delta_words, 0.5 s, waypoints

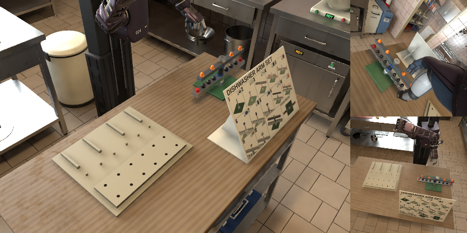R 94 641 1232, 0 100 0, 91 0 -42, 52, tips 13 7 104, 20 72 106, 5 72 105, -8 34 55, -18 33 50. Base. Camera 913, 1 68 73, 100 -1 0

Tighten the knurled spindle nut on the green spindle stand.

done
